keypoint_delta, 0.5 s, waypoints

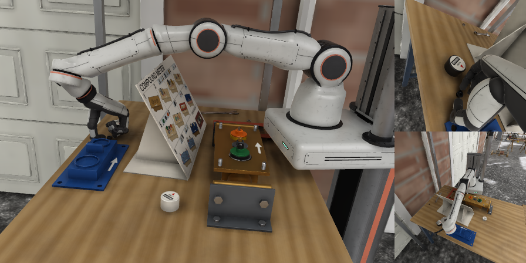R -274 517 1071, 0 100 1, 74 -1 67, 12, tips 25 42 154, 25 90 156, 8 62 106, -14 57 94, -30 55 85. Base. Camera 516, 2 40 92, 100 -6 0

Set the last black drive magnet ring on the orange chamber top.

R500501500508499507493499493t500506500i501492500m500500500r500500500l500500500 B500500500
